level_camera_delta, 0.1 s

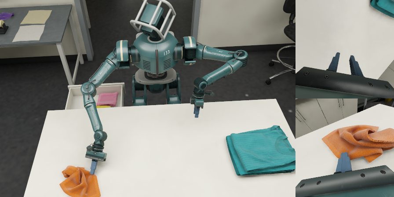R -374 1461 864, -23 58 -78, -96 -2 26, 0. L 244 1350 1187, -7 96 -26, 4 -26 -96, 31. Base. Camera 2281, -3 71 70, 100 4 0

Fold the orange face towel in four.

R515503519503500498501 L500500500 B500500500
